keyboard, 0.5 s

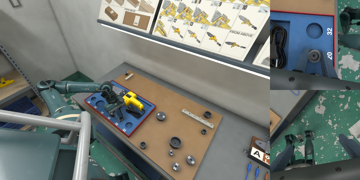R 208 402 -125, 0 100 0, 29 0 -96, 110. L -113 704 468, 30 88 -36, -77 0 -64, 28. Base. Camera 1561, -3 71 71, 100 4 0

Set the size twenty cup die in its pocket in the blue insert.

L> f3 z16
